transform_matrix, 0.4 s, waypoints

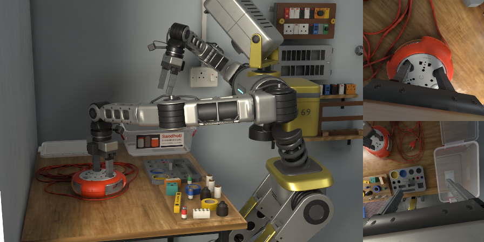R 335 -269 281, 25 5 -97, 17 -98 0, 110. L 553 5 47, -1 0 -100, -59 81 0, 60. Base. Camera 474 1605 594, -10 -97 -23, -99 10 1
right matrix: 0.951 0.174 0.255 0.335 0.168 -0.985 0.045 -0.269 0.259 0.000 -0.966 0.281; gripper: 0.110
left matrix: -0.809 -0.587 -0.008 0.553 -0.587 0.809 -0.001 0.005 0.007 0.004 -1.000 0.047; gripper: 0.060
base: 0.000 0.000 0.000

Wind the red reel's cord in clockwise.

left matrix: -0.810 -0.587 -0.008 0.553 -0.587 0.810 -0.001 0.004 0.007 0.004 -1.000 0.047; gripper: 0.049
